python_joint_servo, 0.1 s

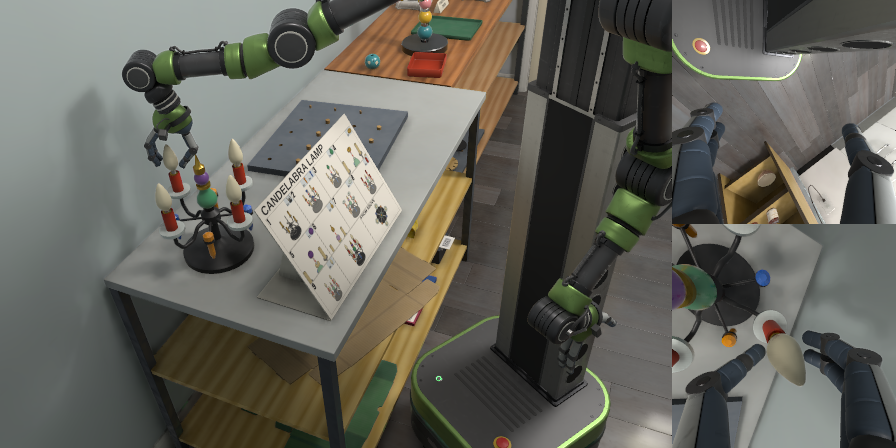R joints 32 59 30 0 -112 0, 651 -581 1015, 24 -14 -96, 81 -51 27, 41, tips 0 -29 145, 12 28 147, -12 29 147. L joints 1 -26 71 -1 -109 -1, 20 221 665, -39 0 -92, -92 0 39, 126, tips 0 75 145, 12 -74 147, -12 -74 147. Torso joints 721. Base. Camera 943 753 1810, -38 -69 -62, -84 53 -7
right.servo_j([0.565, 1.021, 0.517, 0.004, -1.957, -0.008])
right.gripper.move(0.041)
right.move_thumb(0.000, -0.029, 0.145)
right.move_index(0.012, 0.028, 0.147)
right.move_middle(-0.012, 0.029, 0.147)
left.servo_j([0.018, -0.445, 1.244, -0.016, -1.897, -0.014])
left.gripper.move(0.126)
left.move_thumb(0.000, 0.075, 0.145)
left.move_index(0.012, -0.074, 0.147)
left.move_middle(-0.012, -0.074, 0.147)
torso.move(0.721)
base.move(0.000, 0.000, 0.000)

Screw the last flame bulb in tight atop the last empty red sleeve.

right.servo_j([0.556, 1.017, 0.525, -0.260, -1.883, -0.673])
right.move_index(0.012, 0.029, 0.147)
